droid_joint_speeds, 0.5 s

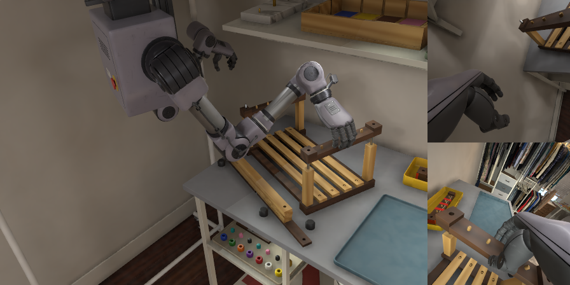R joints 22 -8 101 -48 -107 71, 497 -332 235, 15 -1 -99, 4 -100 2, 34, tips 16 22 124, 23 71 126, 5 71 125, -13 70 122, -32 65 109. L joints 8 5 137 -6 -104 -21, 428 335 273, 8 37 -93, -98 20 0, 39, tips 15 -20 124, 23 -73 126, 5 -74 125, -13 -73 121, -34 -74 110. Torso joints 689. Base. Camera -237 -1129 924, 31 79 -54, 90 -42 -11

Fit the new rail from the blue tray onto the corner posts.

[-0.02, 0.01, -0.03, 0.03, 0.03, 0.01, 0.80, 0.000, 0.000, 0.000, 0.000, 0.000, 0.000, 0.000, 0.000, 0.000, 0.000, 0.000, 0.000, 0.000, 0.000, 0.000, 0.00, 0.00, 0.00, 0.00, 0.00, 0.00, 0.59, 0.000, 0.000, 0.000, 0.000, 0.000, 0.000, 0.000, 0.000, 0.000, 0.000, 0.000, 0.000, 0.000, 0.000, 0.000, 0.000, 0.000, 0.000, 0.000]
